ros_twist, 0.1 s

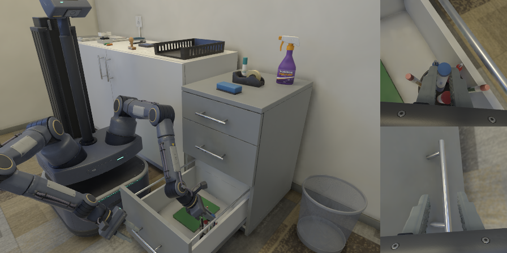R 501 -103 227, 50 51 -70, 0 -81 -59, 36. L 667 183 230, 40 52 -76, 81 -58 3, 16. Camera 1157 -440 1041, -63 64 -43, 72 70 -1

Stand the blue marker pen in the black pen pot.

right_twist: {linear: {x: 0.000, y: 0.000, z: 0.000}, angular: {x: 0.00, y: 0.00, z: 0.00}}
right_gripper: {position: 0.036}
left_twist: {linear: {x: -0.003, y: -0.001, z: -0.040}, angular: {x: 0.00, y: 0.00, z: 0.00}}
left_gripper: {position: 0.000}
